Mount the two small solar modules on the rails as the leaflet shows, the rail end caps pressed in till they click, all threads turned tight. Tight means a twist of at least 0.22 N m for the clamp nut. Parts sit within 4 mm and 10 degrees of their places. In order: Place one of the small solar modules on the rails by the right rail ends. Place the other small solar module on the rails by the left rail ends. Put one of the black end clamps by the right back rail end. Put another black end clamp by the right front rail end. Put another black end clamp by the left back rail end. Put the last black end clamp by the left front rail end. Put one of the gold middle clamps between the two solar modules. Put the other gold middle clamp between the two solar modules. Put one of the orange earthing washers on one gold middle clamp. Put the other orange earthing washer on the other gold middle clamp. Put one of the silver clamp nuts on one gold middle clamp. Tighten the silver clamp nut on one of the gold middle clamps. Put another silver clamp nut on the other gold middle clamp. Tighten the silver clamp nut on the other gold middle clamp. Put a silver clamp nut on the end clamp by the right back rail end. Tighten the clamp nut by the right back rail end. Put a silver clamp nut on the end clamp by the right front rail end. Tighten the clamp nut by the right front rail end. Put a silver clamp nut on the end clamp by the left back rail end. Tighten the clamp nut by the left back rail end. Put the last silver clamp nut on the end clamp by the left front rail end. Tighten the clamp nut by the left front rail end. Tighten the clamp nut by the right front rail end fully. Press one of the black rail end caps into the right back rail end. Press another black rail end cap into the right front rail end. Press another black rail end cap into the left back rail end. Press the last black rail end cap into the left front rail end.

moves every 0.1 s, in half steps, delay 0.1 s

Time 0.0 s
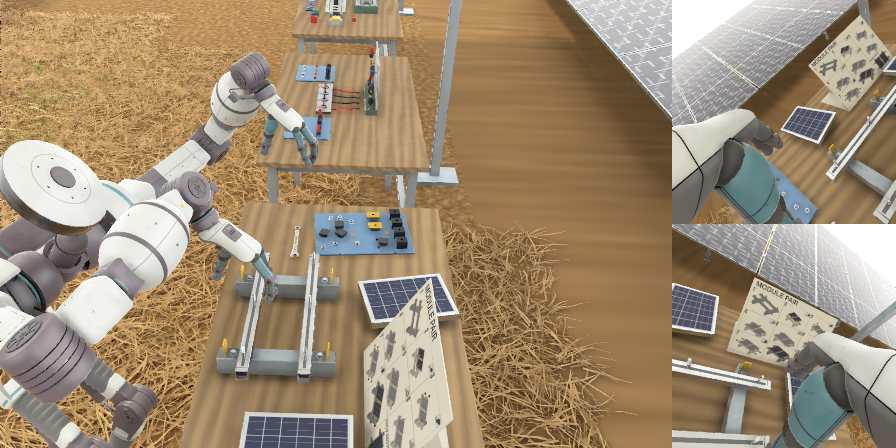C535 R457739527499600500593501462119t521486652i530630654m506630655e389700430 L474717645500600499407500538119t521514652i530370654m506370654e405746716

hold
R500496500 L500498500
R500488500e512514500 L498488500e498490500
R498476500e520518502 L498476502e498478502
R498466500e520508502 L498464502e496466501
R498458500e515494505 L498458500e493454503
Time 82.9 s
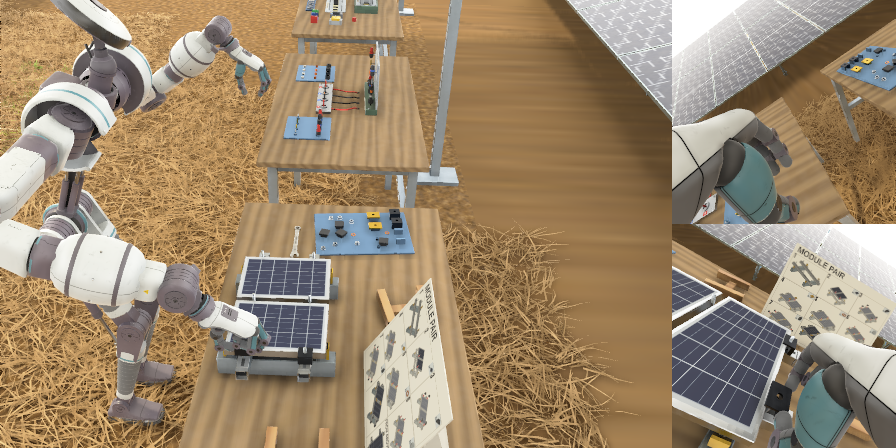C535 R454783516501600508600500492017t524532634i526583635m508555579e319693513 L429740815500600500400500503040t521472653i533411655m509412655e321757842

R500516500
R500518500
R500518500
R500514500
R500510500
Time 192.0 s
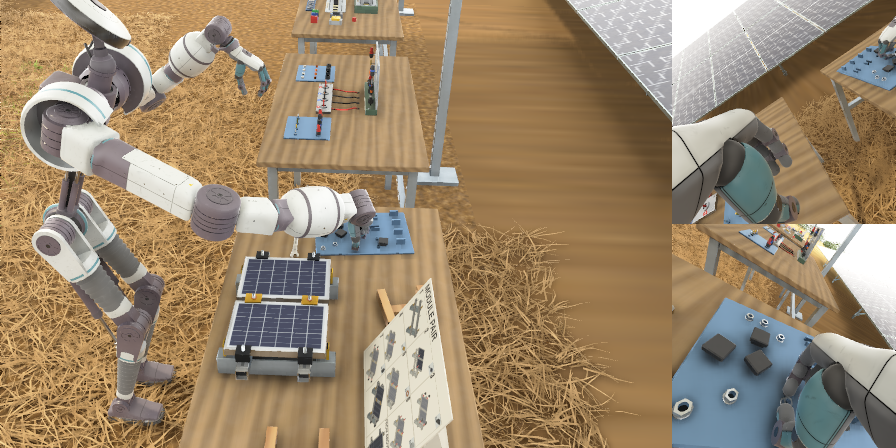C535 R529812667500600500525500597002t524542633i527574635m509555593e432729586 L429740815500600500400500503040t521472653i533411655m509412655e320757842

Rt500500499i500499500
Rt500501498i500498498m500500497
Rm500499496
R500504498t501503499i501496499m500500496
Rm500500496
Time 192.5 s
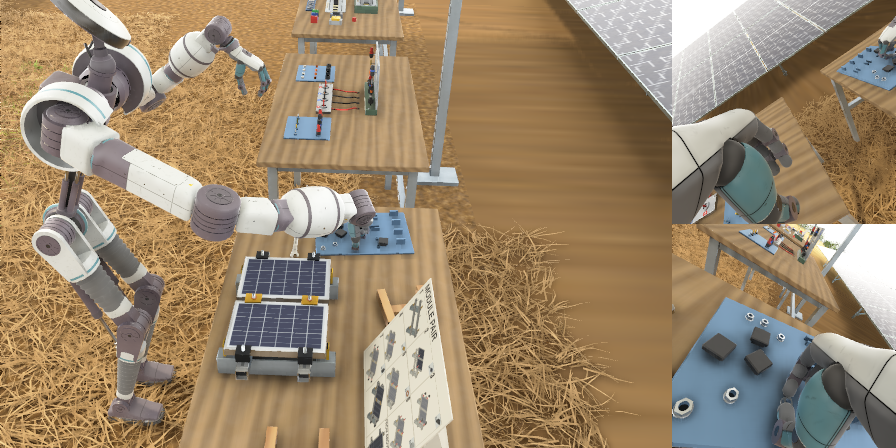C535 R529812666500600500525500597001t524542632i527573634m509554590e432729586 L429740815500600500400500503040t521472653i533411655m509412655e321757842

Rm500500496
Rt500503499i500497499m500500496
Rm500500496
R500500498t500505498i500495498m500500496
R500494498i501495498m500500496
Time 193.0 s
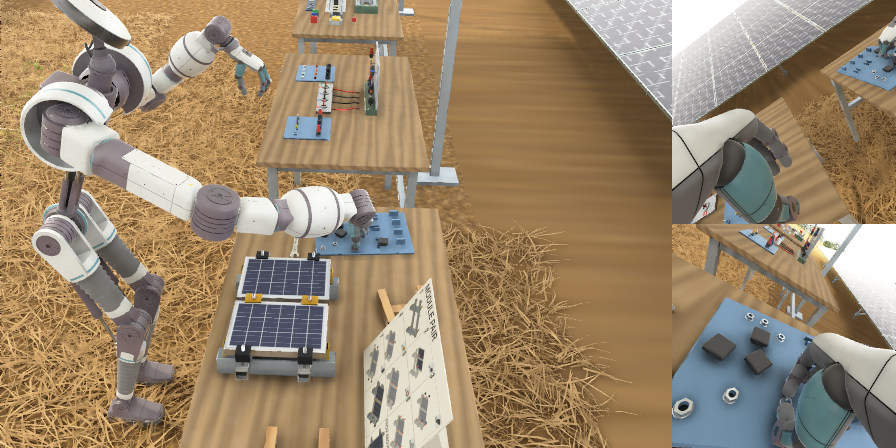C535 R529812666500600500525500597001t524542633i527573635m509555583e432729586 L429740815500600500400500503040t521472653i533411655m509412655e321757842

R500482498m500501497
R500468500m500501498
R496456491500496500500
R490450478500488500500e498474479
R483446456500478502500e495472473
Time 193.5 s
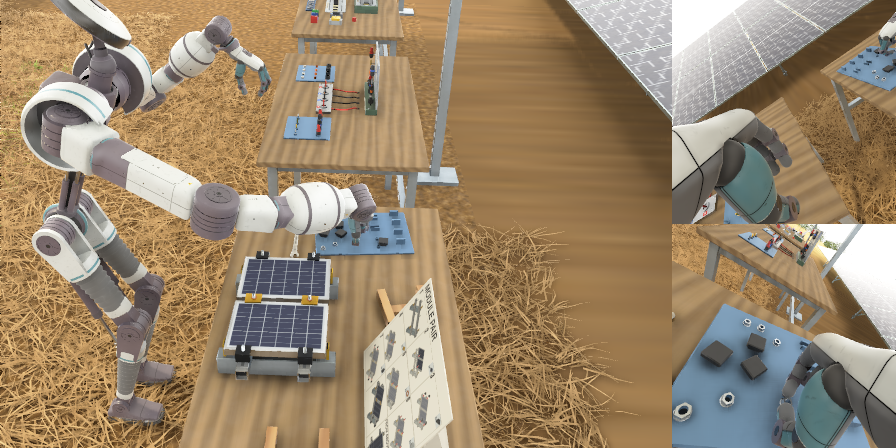C535 R528806666500600500524500597002t524542633i527573635m509555579e432727584 L430740815500600500400500503040t521472653i533411655m509412655e321757842

R477442437500466502500e493474470
R473442422502458502500e490476468
R471438415502454502500e491474472
R469438413500452502500e492472476
R469436413500452502500e493470481
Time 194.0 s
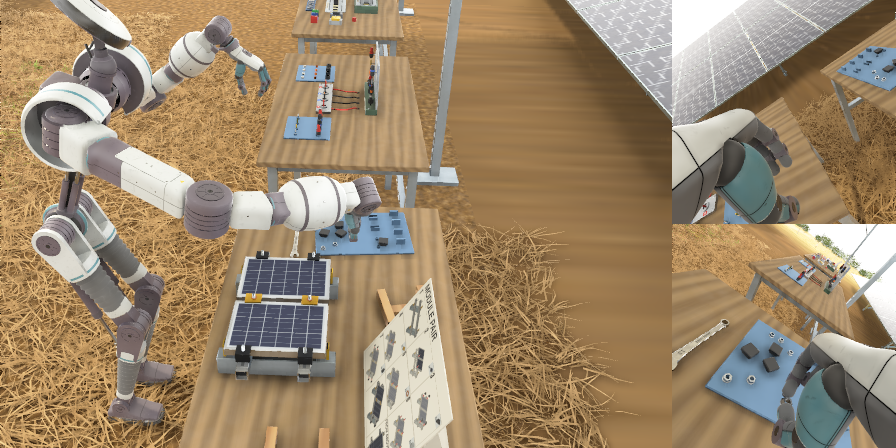C535 R523791649501600500494500600002t524542633i527573635m509555579e429720576 L429740815500600500400500503040t521472653i533411655m509412655e321758842

R469440411498452502500e495470483
R469440411498454502500e497468483
R468450409497454504500e495470485
R466464406499452504500e494476487
R465478400497452504500e491482484
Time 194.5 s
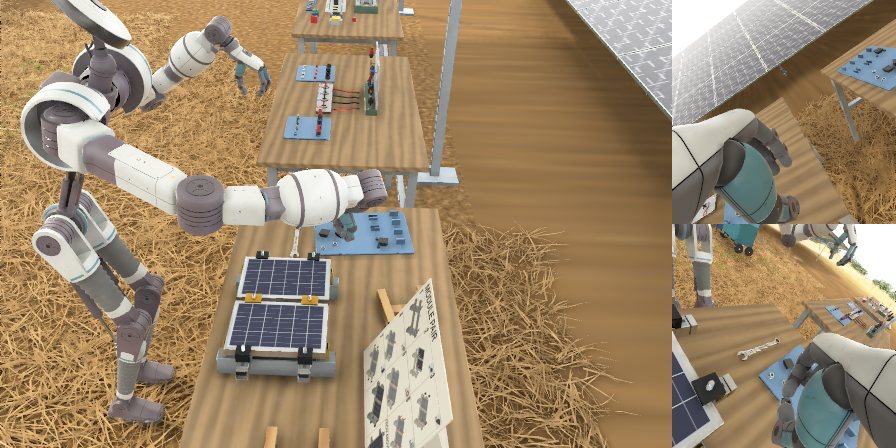C535 R514774624501600500450500587002t524542633i527573635m509555579e426711568 L429740815500600500400500503040t521472653i533411655m509412655e321757842

R464490396498452502500e487486479
R462498396498452502500e486488477
R462500394498454502500e484488475
R462502394497454504500e482490474
R462500394498452502500e481478470
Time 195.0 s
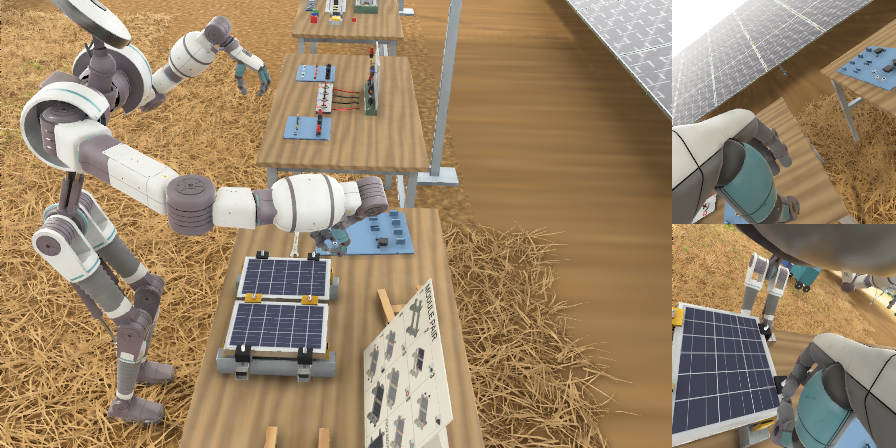C535 R504772597501600501419501559002t524542633i527573635m509555579e421708561 L429740815500600500400500503040t521472653i533411655m509412655e321757842

R464504396498452502500e479470470
R464506398498454502500e479462470
R467518411498458502500e480470474
R475528426498464502500e483486481
R485534450498472502500
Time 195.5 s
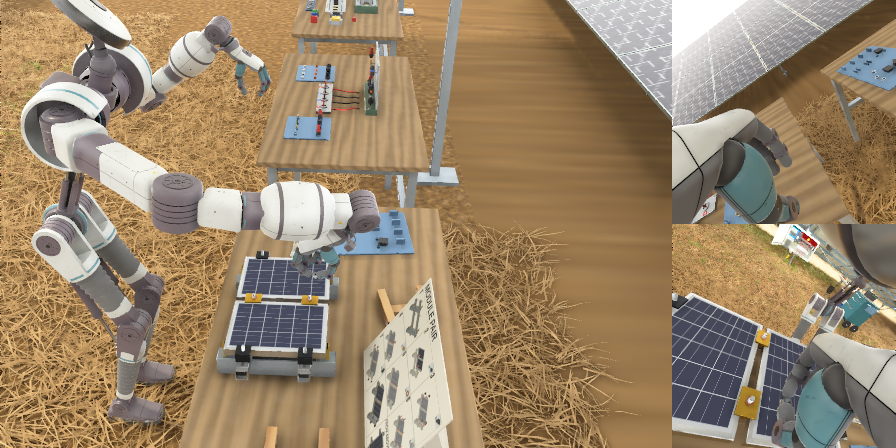C535 R495774572501600501403500522002t524542633i527573635m509555579e415701553 L429740815500600500400500503040t521472653i533411655m509412655e321757842

R492532474498484502500
R497522491498494500500
hold
hold
hold
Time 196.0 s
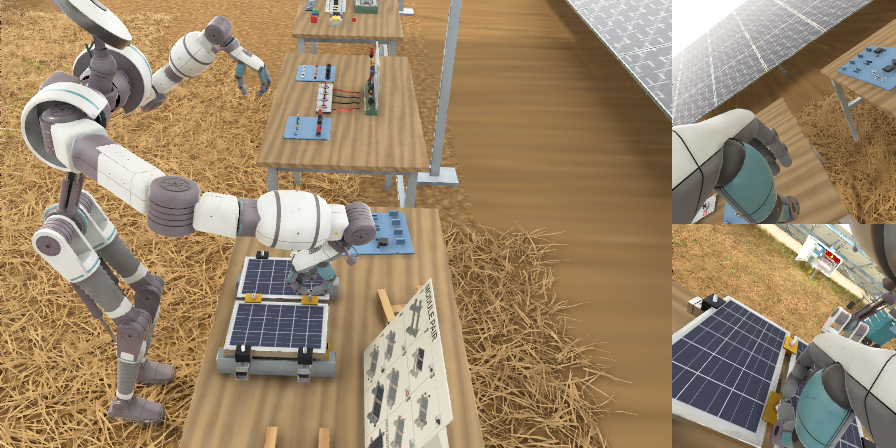C535 R493780567500600500401500512002t524542633i527573635m509555579e415703552 L430740815500600500400500503040t521472653i533411655m509412655e321757842

R500502500
hold
hold
hold
R500502500
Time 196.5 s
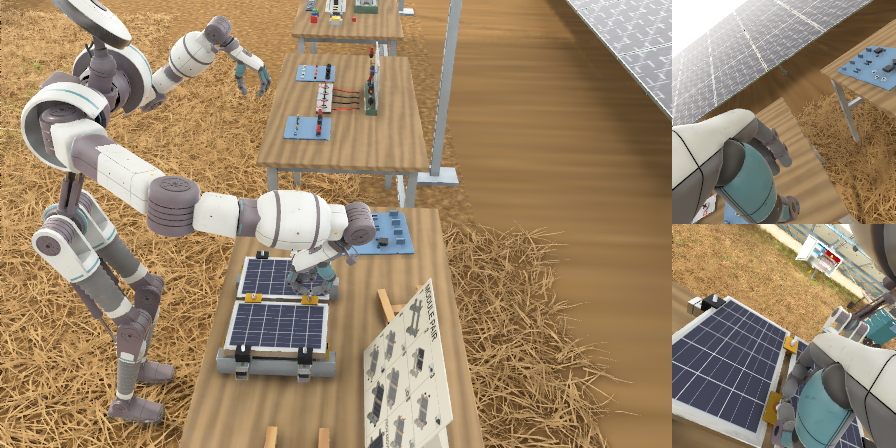C535 R493780567500600500401500512002t524542633i527573635m509555579e415703552 L430740815500600500400500503040t521472653i533411655m509412655e321757842

hold
hold
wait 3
R498502502
R498504502
R498508502
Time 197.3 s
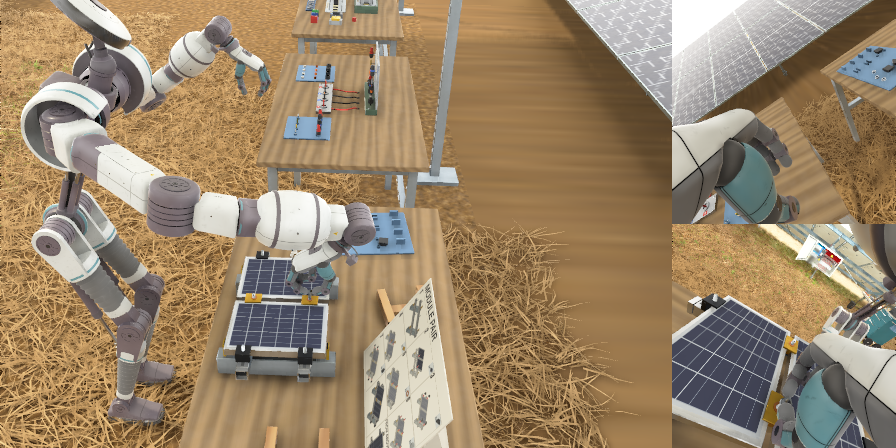C535 R493780567500600500401500513002t524542633i527573635m509555579e415703552 L429740815500600500400500503040t521472653i533411655m509412655e321757842

R498510500
R500512500
R500514500
R500512500
R500510500
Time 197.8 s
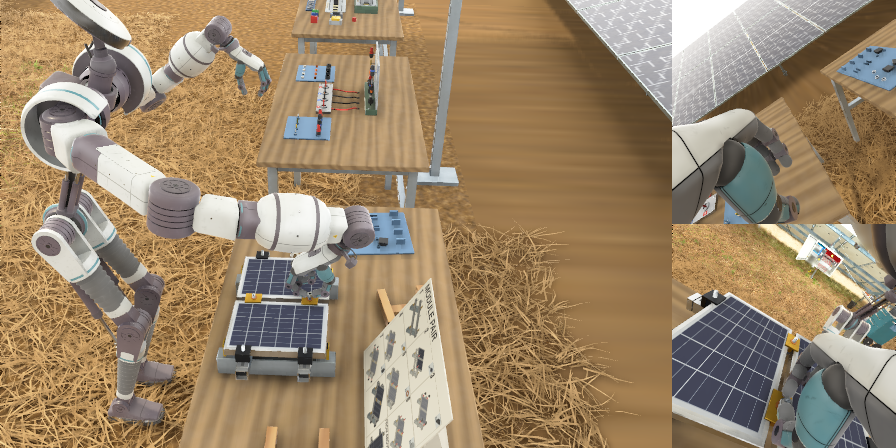C535 R493783567500600500401500512002t524542633i527573635m509555579e415705553 L429740815500600500400500503040t521472653i533411655m509412655e321757842

hold
hold
hold
R500502500500514500500t501506498i501493497
R500502500500534500500t502509496i502490495
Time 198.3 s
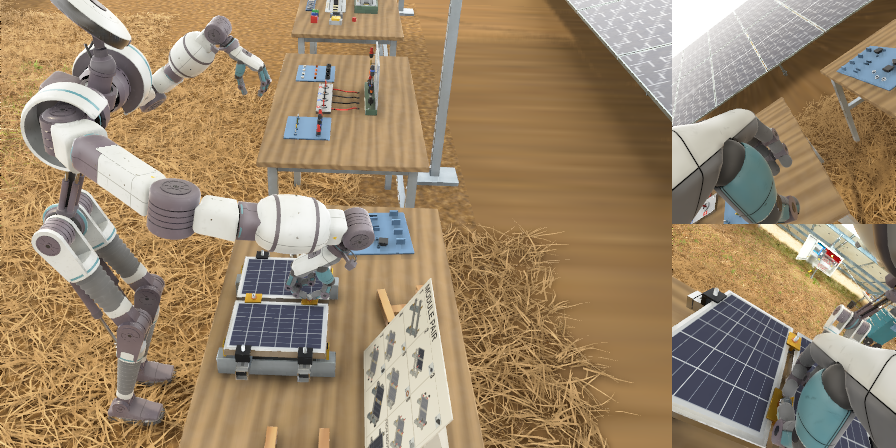C535 R493784567500600500401500513002t524542633i527573635m509555579e415705553 L429740815500600500400500503040t521472653i533411655m509412655e321757842

R502504500500566500500t502510496e486508487
R502504500500592500500
R502504498500606500500e453510455
R501504496502610500500
R501504496502610498500e419504429
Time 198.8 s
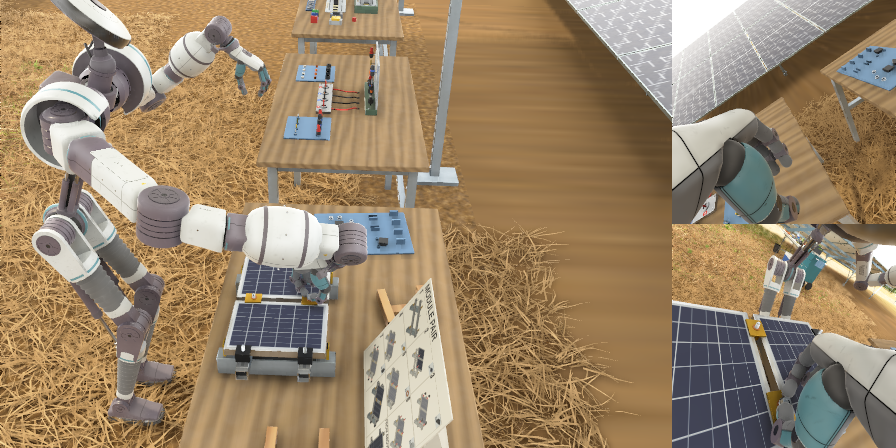C535 R493784567500600498433501575002t525542633i528573635m509555579e409707547 L429740815500600500400500503040t521472653i533411655m509412655e320757842

R501504496502608498500
R499504496502608498500e399494427
R499504496504608499500
R499504496505604497500e397484439
R499504496503598496500
